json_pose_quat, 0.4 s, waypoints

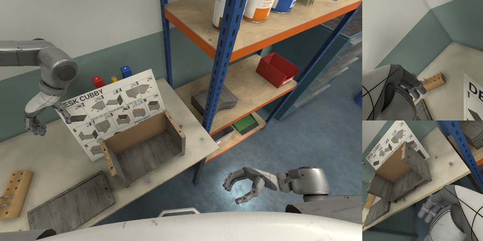R 224 -194 957, -45 84 -30, 84 29 -45, 46, tips 14 20 134, 25 82 135, 6 82 135, -12 83 131. L 487 411 1067, -16 2 -99, 38 -92 -8, 64, tips 12 -11 134, 25 -91 136, 6 -91 135, -11 -91 131. Base. Head -5 56. Camera 125 -7 1568, 56 -5 -83, -9 -100 0
{"right": {"position": [0.224, -0.194, 0.957], "rotation": [0.568, -0.569, -0.570, -0.173], "gripper": 0.046, "thumb": [0.014, 0.020, 0.134], "index": [0.025, 0.082, 0.135], "middle": [0.006, 0.082, 0.135], "ring": [-0.012, 0.083, 0.131]}, "left": {"position": [0.487, 0.411, 1.067], "rotation": [0.027, -0.977, -0.198, 0.075], "gripper": 0.064, "thumb": [0.012, -0.011, 0.134], "index": [0.025, -0.091, 0.136], "middle": [0.006, -0.091, 0.135], "ring": [-0.011, -0.091, 0.131]}, "base": [0.000, 0.000, 0.000], "head": [-0.089, 0.976]}

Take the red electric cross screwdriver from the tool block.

{"right": {"position": [0.224, -0.193, 0.957], "thumb": [0.014, 0.019, 0.134]}, "left": {"position": [0.558, 0.423, 1.123], "rotation": [0.045, -0.991, 0.025, 0.123], "thumb": [0.013, -0.011, 0.134], "index": [0.025, -0.090, 0.135]}, "base": [0.000, 0.000, -0.001]}
